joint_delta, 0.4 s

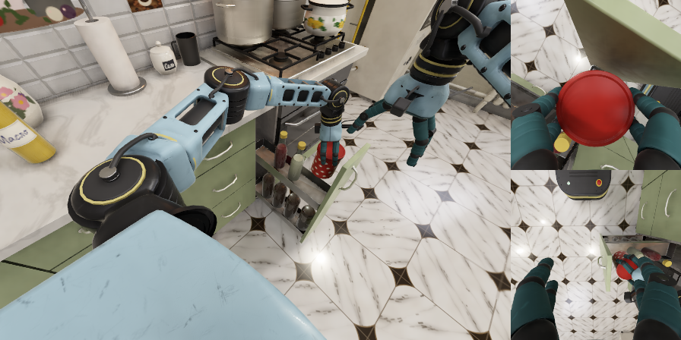R joints 108 -19 -88 32 -78 102 142, 516 95 982, 0 0 -100, 0 100 0, 112, tips 19 -66 131, 19 66 131, -19 66 131, -19 -66 131. L joints 89 36 -103 62 -75 65 -128, 621 225 766, 13 -23 -96, -86 -50 0, 84, tips 19 50 131, 19 -51 132, -19 -47 131, -19 46 131. Torso joints 568. Camera 106 58 1261, 42 46 -79, 74 -68 0

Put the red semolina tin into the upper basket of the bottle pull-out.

R502491516482486511493500 L501505510506493508504485t499476500i502538497m502540493r502460493 T465
